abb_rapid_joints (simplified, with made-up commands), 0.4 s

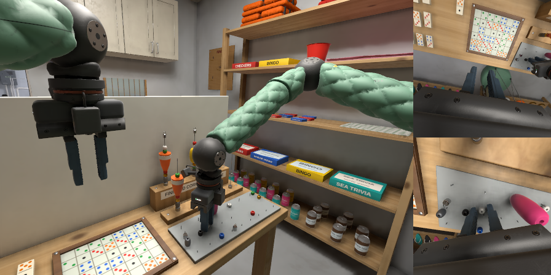R joints 111 11 -116 112 102 -63 66, 593 141 25, 0 0 -100, 46 -89 0, 22. L joints -45 105 62 125 108 -96 52, 568 410 256, 0 0 -100, 5 -100 0, 24. Torso joints 539. Camera 215 438 401, 77 -58 -25, -60 -80 3
T_ROB_R: MoveAbsJ [110.6,10.8,-116.4,112.3,101.7,-62.5,66.4], v10, fine, tool0;
T_ROB_R: g_MoveTo 22.4;
T_ROB_L: MoveAbsJ [-44.8,105.4,62.2,125.2,108.0,-96.5,51.5], v10, fine, tool0;
T_ROB_L: g_MoveTo 24.2;
Set_torso [539.5];

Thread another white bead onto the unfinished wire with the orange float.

T_ROB_R: MoveAbsJ [110.6,10.7,-116.5,112.5,101.0,-62.3,66.4], v10, fine, tool0;
T_ROB_R: g_MoveTo 0.4;
